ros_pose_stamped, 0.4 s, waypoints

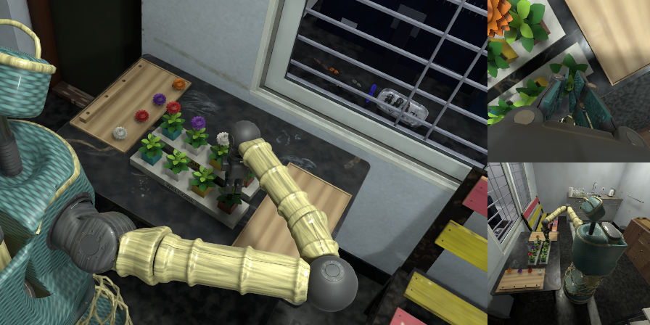R 514 -342 141, 0 0 -100, -80 -60 0, 13. Base. Camera -382 -664 1428, 60 20 -77, 48 -86 15
pose: {position: {x: 0.5137, y: -0.3415, z: 0.1407}, orientation: {x: -0.896, y: 0.445, z: 0.001, w: 0.001}}
gripper: {position: 0.0129}
base: {forward: 0.0000, left: 0.0000, turn_left: 0.000}

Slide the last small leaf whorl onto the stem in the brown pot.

pose: {position: {x: 0.5137, y: -0.3415, z: 0.1327}, orientation: {x: -0.896, y: 0.444, z: 0.000, w: -0.002}}
gripper: {position: 0.0062}
base: {forward: 0.0001, left: 0.0000, turn_left: 0.000}
